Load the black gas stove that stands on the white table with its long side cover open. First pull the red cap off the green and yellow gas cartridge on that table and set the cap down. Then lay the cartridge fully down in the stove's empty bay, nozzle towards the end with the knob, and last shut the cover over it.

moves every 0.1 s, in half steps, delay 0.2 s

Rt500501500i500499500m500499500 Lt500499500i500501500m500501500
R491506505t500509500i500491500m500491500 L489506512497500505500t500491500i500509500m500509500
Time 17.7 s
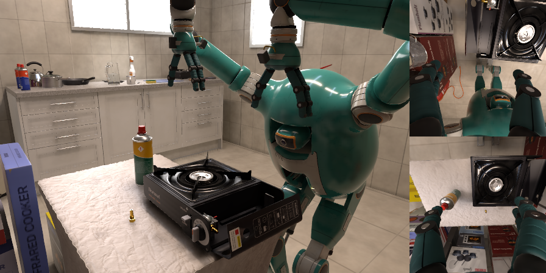C516 R485523472500600499564500423126t500425646i512574647m488574647e483489543 L545534423500600500436500577126t500575645i512426647m488426647e610491391

R476514512498504501500t500512500i500488500m500488500 L471514531492502512500t500488500i500512500m500512500
R461524521497506502500t500511500i500489500m500489500 L453522550486504521500t500489500i500511500m500511500e463496512
R452530526498506504500t500508499i500490499m500490499 L442526562483504527500t500492500i500511500m500511500e448498516
R447532527498508504500t500507500i500489500m500489500 L437530568482504529500t500493500i500511500m500511500e439496523
R447534527498508504500t500506500i500489500m500489500 L435532570481504531500t500494500i500504500m500504500e429504526
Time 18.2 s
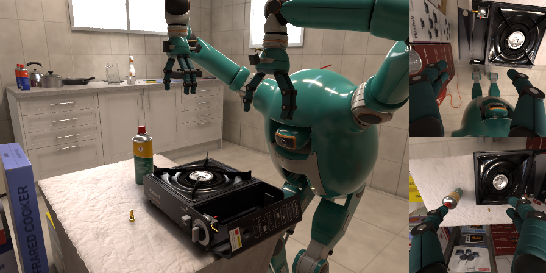C516 R479527475499600498561499421107t500437646i512561647m488561647e482491546 L537538431489599492438499578107t500563646i512439647m488439647e605490392

R446534528498508504500t500506500i500488500m500488500 L435532570481504531500t500494500i500504500m500504500
R446532528498508504500t500507500i500489500m500489500 L435532570482504532500t500500501i500503500m500503500
R446532528498508504500t500508500i500489500m500489500 L437530568482504532500t500489501i500514500m500514500
R447534530498506504500t500508500i500488500m500488500 L436532567481504531500t500498500i500502500m500502500
R446534528498508504500t500508500i500489500m500489500 L434532568481504531500t500499499i500501500m500501500
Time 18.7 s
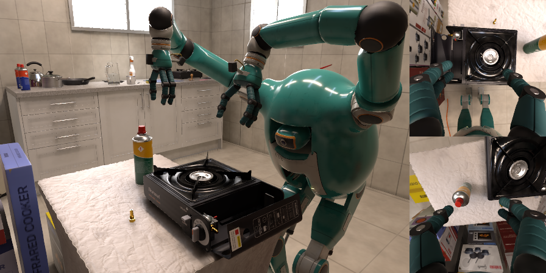C516 R464536482495600497555500417080t500447646i512544647m488544647e478497554 L518546449461589476442497581091t500556647i512448647m488448647e586490401

R446532528498508504500t500509500i500495500m500495500 L434534568481504531500t500502499i500495500m500495500e418520570
R453530525498506504500t500509500i500496500m500496500 L436532567481504531500e421528574
R461524518498506504500t500510500 L436534567481504531500
R473516514t500504499i500495499m500495499 L434534568481506531500
R488508507t500515497i500487497m500487497 L434532568481506531500
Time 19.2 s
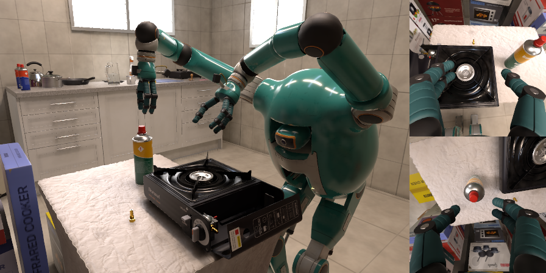C516 R449545489491600495549500413057t500460646i512534647m488534647e477502561 L499554467438569463446496584086t500553646i512449647m488449647e565492420

R496504501t500504499i500498499m500498499 L436532567481504531500
Rt500501501i500504501m500504501 L434534565481504531500
R500500500 L436542564481504531500
L439552559481504531500
Rt500499500 L446566551483504527500
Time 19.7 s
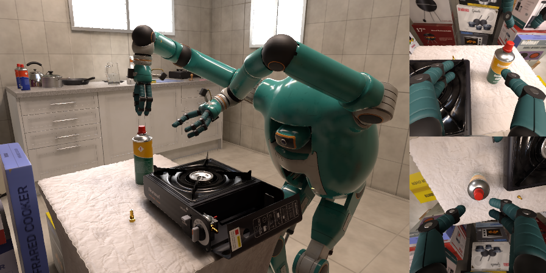C516 R446546490491599495548500412045t500468645i512530646m488530646e476504562 L480563486420541456450497587086t500552646i512449647m488449647e549502447

L452578543485504522500
L463578534488502520500
L472568525490502516500
L481546515493502511500
L491522505
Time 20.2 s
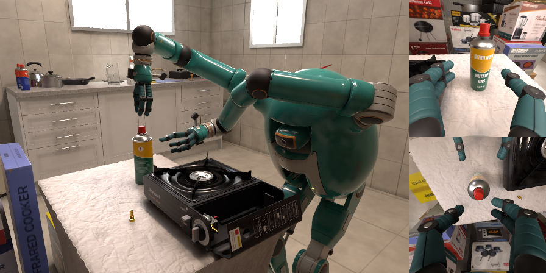C516 R446546490491599495548500412049t500466646i512532647m488532647e476504562 L467582499413516454453499589086t500552646i512449647m488449647e543524471

L497508500
hold
hold
hold
hold
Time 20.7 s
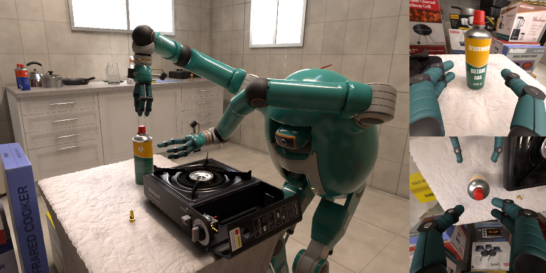C516 R446546490491599495548500412049t500466646i512532647m488532647e476504562 L466586500412512455454500589086t500552646i512449647m488449647e543531476

R501520502 L485502491
R503542500 L471506482
R503554500 L460506476
R503552500 L457506475
R501544502 L458504477
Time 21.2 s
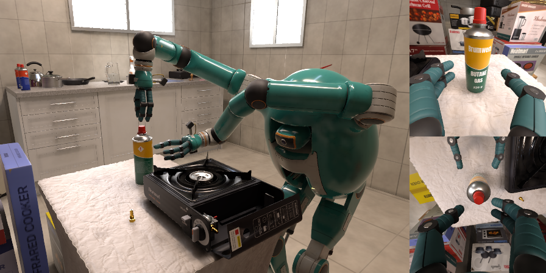C516 R447552490491599495548501412049t500466646i512532647m488532647e476505563 L461587498412512455454500589086t500552646i512449647m488449647e543532475

R500532500 L464502480
R500518500 L470502485
Re503494500 L478500489
R500500500 L489498493
hold
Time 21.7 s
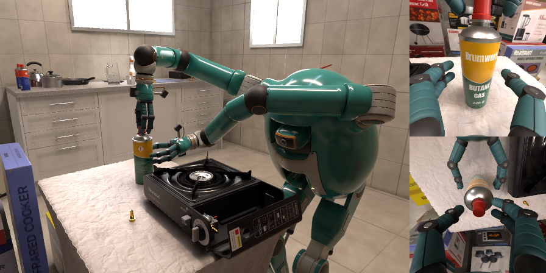C516 R447561490491599495548500412049t500466646i512532647m488532647e475508565 L451588492412512454454500589086t500552646i512449647m488449647e543536473

L500500500
hold
Rt500504500i500495500m500495500 Lt500494500i500503500m500503500
Rt500512500i500488500m500488500 Lt500487500i500511500m500511500
Rt500512500i500487500m500487500
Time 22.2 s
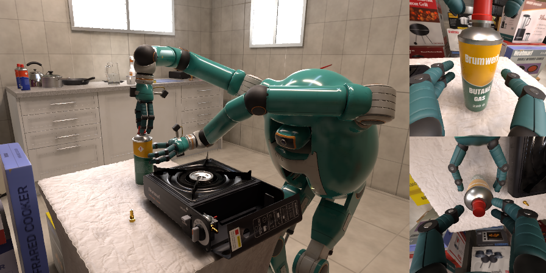C516 R447561490491599495548500412049t500466646i512532647m488532647e475507564 L451588492412512455454500589086t500552646i512449647m488449647e542537473

Rt500512500i500487500m500487500 Li500511500m500511500
Ri500495500m500495500 Li500512500m500512500
Rt500510497i500492498m500492498 Lt500508500i500503500m500503500
Rt500520491i500485494m500484494 Lt500497499i500505499m500505499
Rt500530483i500476489m500475488 Lt500481496i500515496m500515496
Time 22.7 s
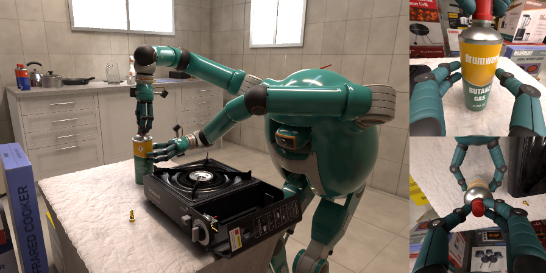C516 R447561490491599495548500412020t500481646i512518647m488519647e475507564 L451588492412512455454500589061t500541646i512463647m488463647e542537473

Rt500530482i500478489m500474487 Lt500465491i500526493m500525493
Rt500531482i500478489m500473487 Li500525493m500524493
Lt500463488i500532491m500531491
R500494500
R500490500
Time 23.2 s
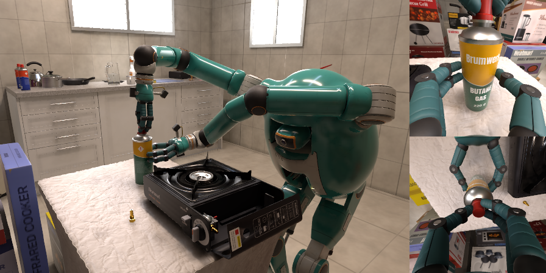C516 R447561490491599495548500412013t500485644i512513645m488516646e475507565 L451588492412512455454500589057t500539645i512465646m488466646e542537473

R502482499
R502476499 L500500500
R500468500
R500468500
R500480500
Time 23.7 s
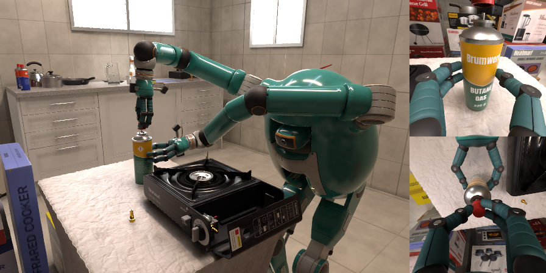C516 R447557490491599495548500412013t500485644i512513645m488517646e475507564 L451588492412512455454500589056t500539645i512466646m488467646e542537473

hold
hold
hold
R488502527
R474504557 L500494500
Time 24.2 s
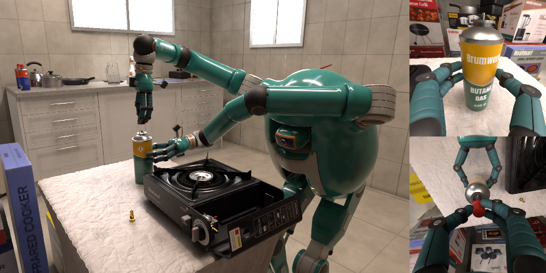C516 R447553490491599495548500413013t500485644i512513645m488517646e476505564 L451588492412512455454500589056t500539645i512466646m488467646e542537473

R464508580 L502470499505500493500
R460510591 L505438493511500488500e500424472
R460508594 L507410489516502485500
R460512594 L511394491519502479500
R460530588 L513388487521502478500
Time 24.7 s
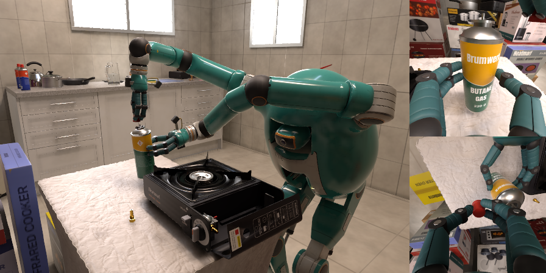C516 R438555509491599495548500413013t500485644i512513645m488517646e478509575 L451579491413521456454498589056t500539645i512466646m488467646e542529470

R464550577 L516392482523504477500
R477574552 L531408468524504476500
R490594526 L545428454524502473500
R499602506 L558456438524502473500
R503604498t500529484i500477489m500472487 L568480428526504474500e545464390
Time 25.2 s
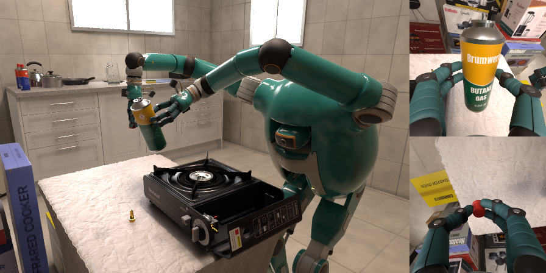C516 R429569528491599495548500412013t500485644i512513645m488517646e482515588 L458553485419548465455489589055t500539645i512466646m488467646e548504452

R503604495 L571498423524502476500
R503602495e488510484 L573504421521502475500
R503594495e487506480 L574508420521502475500
R502576496e488512484 L574510420523502474500
R502552499e491510489 L574510420523502474500
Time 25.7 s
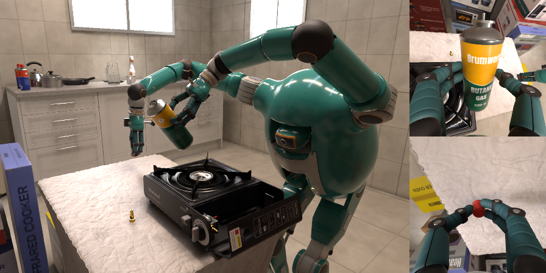C516 R430598527491599496548501412013t500485644i512513645m488517646e480519587 L477550466432571481454480586055t500539645i512466646m488467646e561496423

R501528502 L573510421521502475500
R500510500 L573510421523502477500
L573510421523502477500e579524429
L574510420523502474500e581524438
L574512423523502474500e578526448
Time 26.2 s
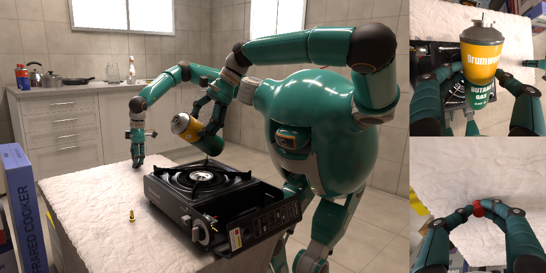C516 R430608527490599495548500412013t500485644i512513645m488517646e478521584 L498553445450586499450472582054t500539645i512467646m488468646e581500398

L570530424521502475500t500517507i500484505m500483506e572538453
L565544428520504477500e566540460
L547546447516502482500
L521526475
R500500500499500498500 Lt500503500m500497500
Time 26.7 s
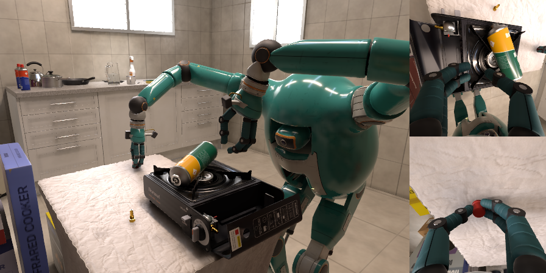C516 R430608527490599495548501412013t500485644i512513645m488517646e478521584 L518561426469593518446467577032t500525644i512476645m488475646e602508384

hold
hold
Rt500520491i500485493m500481492 L483498511499494493500t500506500i500494500m500494500
Rt500505499i500496499m500495499 L463494522500486484500t500514500i500486500m500486500
Rt500499500i500501500m500501500 L448494531499480480500t500520500i500480500m500480500
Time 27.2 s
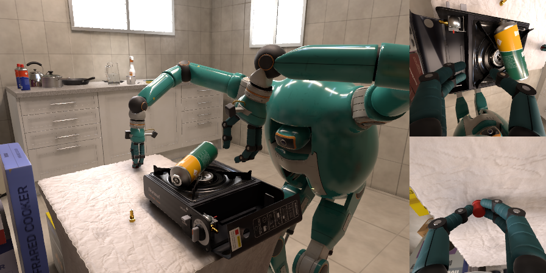C516 R430607527491599495548500412013t500485644i512513645m488517646e478521584 L519562424471594519444467576043t500530645i512471646m488470647e604510382

Rt500498500i500503500m500502500 L441492535498478476500
Rt500497499i500503500m500503500 L437492537499478473500
R500496500t500495500i500507500m500505500 L436492538499476473500i500496500
R500480500t500485501i500516501m500514500 L435492537500476474500
R501460502t500482501i500520501m500517500 L439492536498478476500
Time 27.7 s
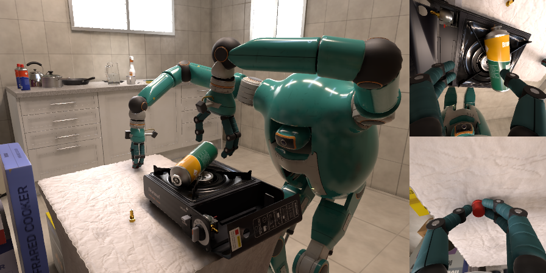C516 R430607527491599495548500412020t500481644i512516645m488520647e478521584 L504561433490598515425482564083t500550645i512451646m488451647e581507393

R505440503t500485501 L448494531498480478500
R513426510i500510500 L457494524499484483500
R521416517 L474496513500490490500
R529416523 L489498506
R529426523t500499500
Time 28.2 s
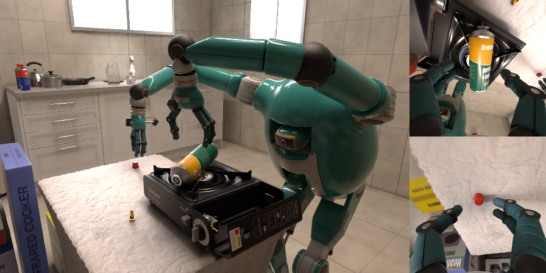C516 R432593529491599495548500412057t500462646i512536646m488536647e481519589 L490559441508599515413500549084t500551645i512450647m488450647e559508414

R524442517
R512468508
R502490503
hold
R500500500
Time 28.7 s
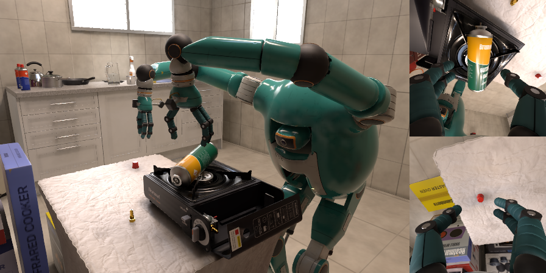C516 R438578533491599495548500412059t500462646i512538646m488537647e488518597 L490559441508599514412500548084t500551645i512450647m488450647e557509417

L500504500
L500518503
L501534504
L501546507e501512492
L501554507
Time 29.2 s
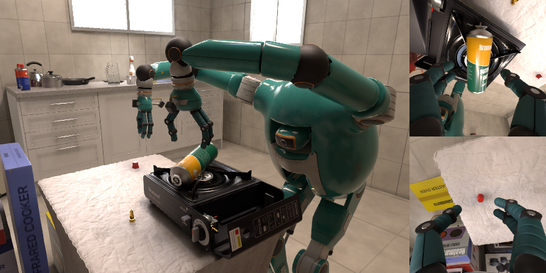C516 R438577533491599495548500412059t500462646i512538646m488537647e488518597 L489561442508599514412500548084t500551645i512450647m488450647e557509416

L503552508
L502544506
L502534503
L502526503
L501514502
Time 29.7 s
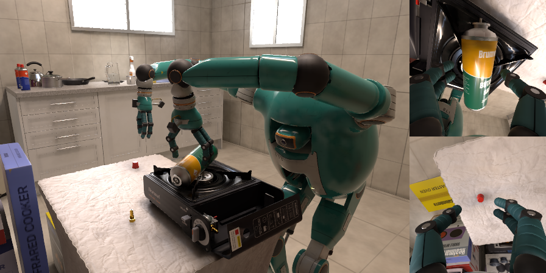C516 R438578533491599495548500412059t500462646i512538646m488537647e487518597 L490574443508599514412500548084t500551645i512450647m488450647e557514414

hold
hold
L500502500t500494500i500504500m500504500
L500504500t500486500i500512500m500512500
Li500512500m500512500
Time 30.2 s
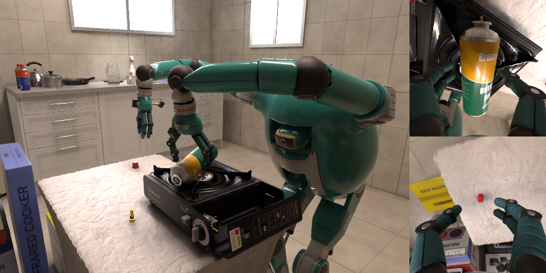C516 R438578533491599495548500412059t500462646i512538646m488537647e488518597 L490577444508599514412500548084t500551645i512450647m488450647e557516413

Lt500492500i500512500m500512500
Lt500493500i500512500m500512500
Li500504500m500504500
Lt500479496i500513498m500513498
Lt500465489i500522494m500522494
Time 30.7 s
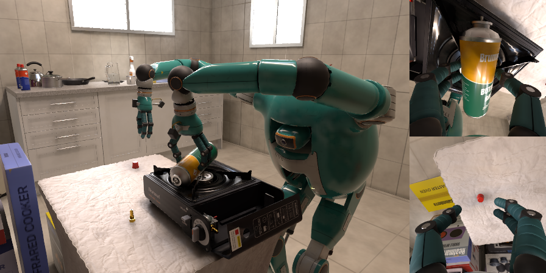C516 R438578533491599495548500412059t500462646i512538646m488537647e488518597 L490577444508599514412500548059t500540646i512464647m488463647e557516413

L500498500t500463487i500526493m500526493
L501484502500502503500t500462486i500530492m500530492
L503466500499504506500
L505450496499508508500
L513442490502510512500
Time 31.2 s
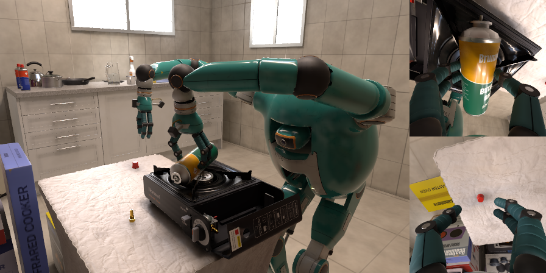C516 R437578533491599495548500412059t500462646i512538646m488537647e487518596 L490575444507599514413499549056t500536645i512464647m488463647e557515413

L533454474504512515500
L555476456504516517500
L567492449502518519500
L568498448502518519500e595494427
L567500446502516519500e600500433
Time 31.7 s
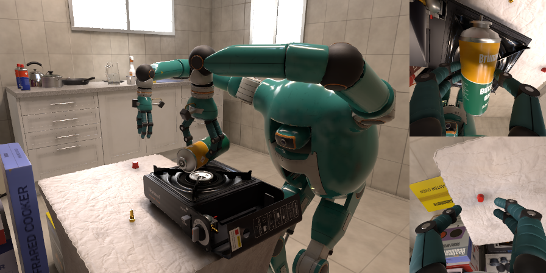C516 R437578533491599495548499412059t500462646i512538646m488537647e488518597 L499565437495599515420486559056t500536645i512464647m488463647e569509402

L569500445503516520500e601508440
L569500445505518519500e606514446
L566506448504516517500e602518457
L556524458500514516500
L545544469498510514500
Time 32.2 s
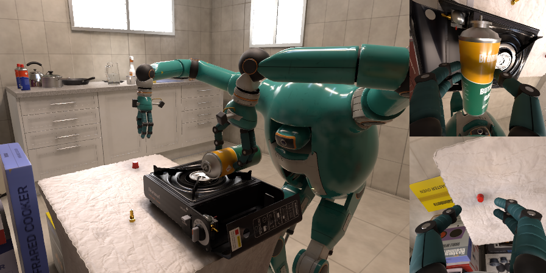C516 R438577533491599495548499412059t500462646i512538646m488537647e488518597 L518566423478596520435471570056t500536645i512464647m488463647e597510385

L526550482497504510500
L512546493497502505500
L504530499
L502512499
hold
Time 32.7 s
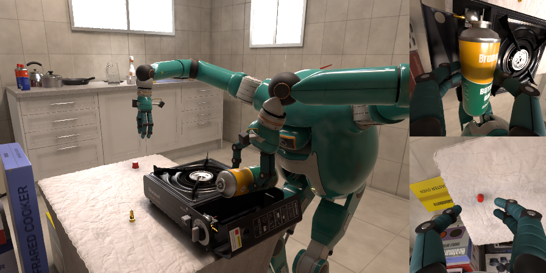C516 R438578533491599495548500412059t500462646i512538646m488537647e487518597 L526577417470593519443466575056t500536645i512464647m488463647e613516379

hold
hold
L500514500
L500532500502498499500
L499546498503498498500
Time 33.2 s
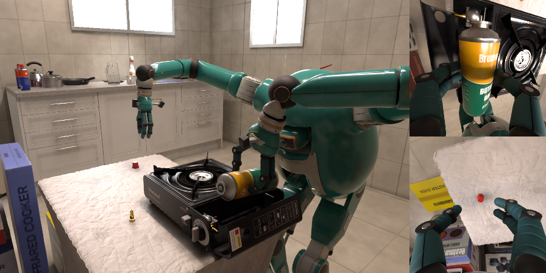C516 R437578533491599495548500412059t500462646i512538646m488537647e487518597 L526578417470593519443466575056t500536645i512464647m488463647e613517379

L497552500503500498500e490514497
L500548500503500498500
L503538500503500498500
L503530500502500496500
L503522500502500496500
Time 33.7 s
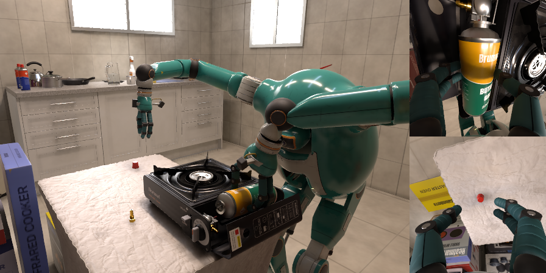C516 R437578533491599495548500412059t500462646i512538646m488537647e488518597 L526591417472594521442466574056t500536645i512464647m488463647e611521378

L503516500503500495500
L502512499505500493500
L500512497507500492500
L499510498507502492500
L498508501506504495500
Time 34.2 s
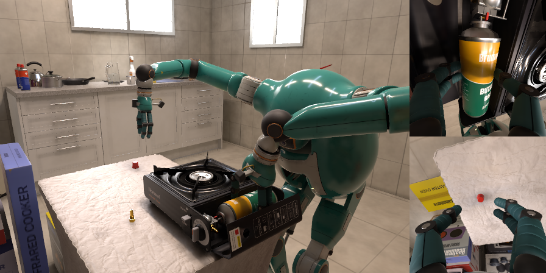C516 R437578533491599495548500412059t500462646i512538646m488537647e487518597 L526597417476594524440466573056t500536645i512464647m488463647e609524378

L497504502503504498500
L497502500502504496500
L497502500500504497500
L499502498502504499500
hold
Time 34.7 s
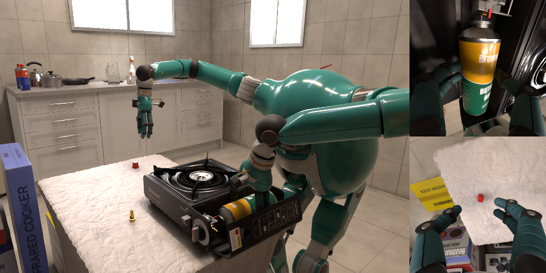C516 R438578533491599495548500412059t500462646i512538646m488537647e487518597 L526599417481594528441466574056t500536645i512464647m488463647e606526378

hold
L500502500t500471492i500523495m500523495
Lt500490498i500508499m500508499
Lt500501500i500499500m500499500
Lt500502500i500498500m500498500
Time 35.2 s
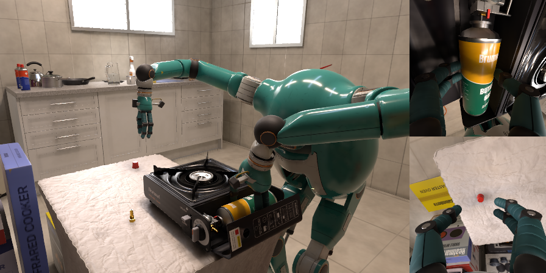C516 R438578533491599495548500412059t500462646i512538646m488537647e487518597 L525599417482594529442466574056t500537645i512463647m488463647e605527378

hold
L500492500
L500482500
L502468499
L502460499
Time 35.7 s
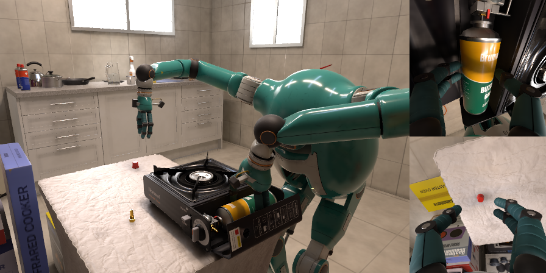C516 R438578533491599495548500412059t500462646i512538646m488537647e487518597 L526598417482594529442466574061t500539645i512462647m488461647e605527378

L503448498
L505442496
L505446496e511472504
L502456496
L500474497
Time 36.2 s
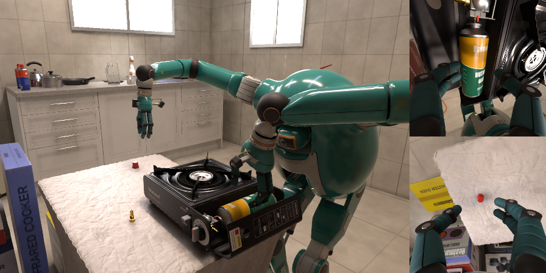C516 R438578533491599495548500412059t500462646i512538646m488537647e487518597 L526585416482594529442466574061t500539645i512462647m488461647e608522378

L500490500
L500498500
hold
L500500500
hold
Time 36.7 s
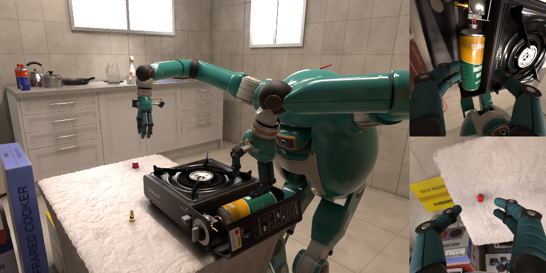C516 R438578533491599495548500412059t500462646i512538646m488537647e487518597 L527580416482594529442466574061t500539645i512462647m488461647e609519379

L502500496
L513500482498500497500
L527500463496500495500
L537508447497500492500
L539518446495502491500
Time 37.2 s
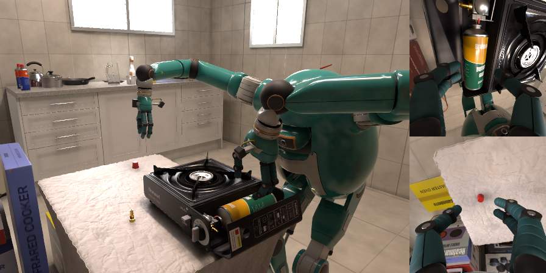C516 R437578533491599495548500412059t500462646i512538646m488537647e487518597 L529580413483595528441468574061t500539645i512462647m488461647e610519379

L524538466497502492500
L505552491
L490530513
L480498529e475492504
L473478537
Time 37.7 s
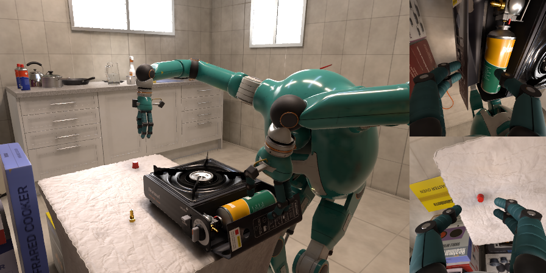C516 R438578533491599495548500412059t500462646i512538646m488537647e487518597 L535589405489596526440473575061t500539645i512462647m488461647e615522377

L471476541m500501500
L471482541i500502500
L471488541m500502500
L470494542m500501500
L470500542i500502500
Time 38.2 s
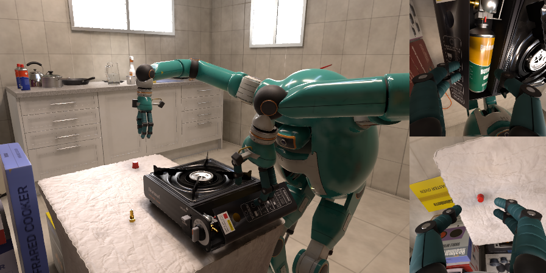C516 R438578533491599495548500412059t500462646i512538646m488537647e487518596 L527584414489596525440473576061t500539645i512460646m488461647e606520379

L473504537
L478506527
L482506522e475496510
L485506520
L487508518
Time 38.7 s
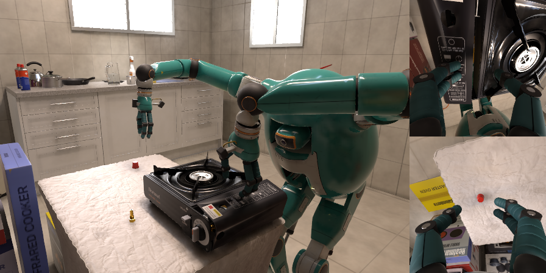C516 R438578533491599495548500412059t500462646i512538646m488537647e487518596 L520584424489596526441473576060t500539645i512462646m488462647e596520382

L488510517
L490510513
L492508512i500499500
L495504507
hold
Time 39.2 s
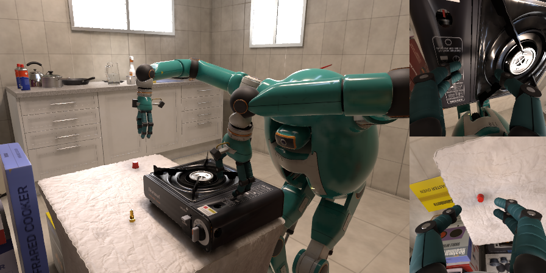C516 R438578533491599495548500412059t500462646i512538646m488537647e487518596 L517586428489596526441473576060t500539645i512463646m488462647e591520383

Li500499501
L500504500500500500500
hold
L500500500t500504500i500494501m500496500
L500480500t500513501i500484501m500488500
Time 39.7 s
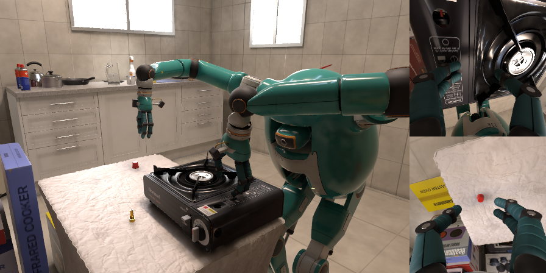C516 R438578533491599495548500412059t500462646i512538646m488537647e487518596 L516586429489596525440473576060t500539645i512462646m488462647e590520384

L503456500t500516500i500477500m500485500
L512436503t500512500i500486499m500488500
L524426504i500496499
L533424507
L540430509i500502500e536464500
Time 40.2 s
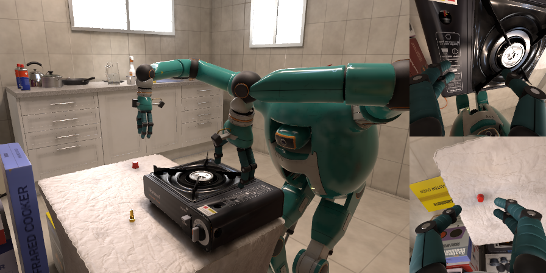C516 R438578533491599495548500412059t500462646i512538646m488537647e487518596 L518576429489596525440473576091t500554645i512443647m488448647e592517384

L540442509e532466502
L531454506
L515474503
L504492502
hold
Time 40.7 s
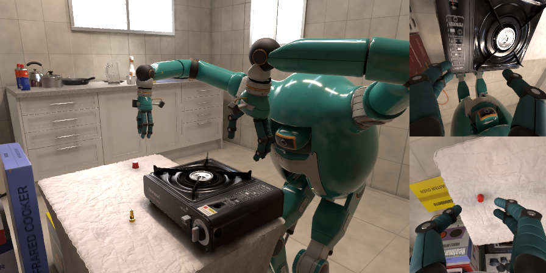C516 R438577533491599495548500412059t500462646i512538646m488537647e487518597 L527559431488596525440473576092t500555645i512445646m488446647e601508384

hold
hold
hold
hold
hold
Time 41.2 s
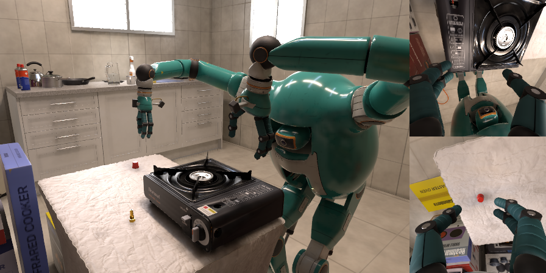C516 R438578533491599495548500412059t500462646i512538646m488537647e487518597 L527559431489596526440473576092t500555645i512445647m488446647e601508384

hold
hold
hold
hold
hold
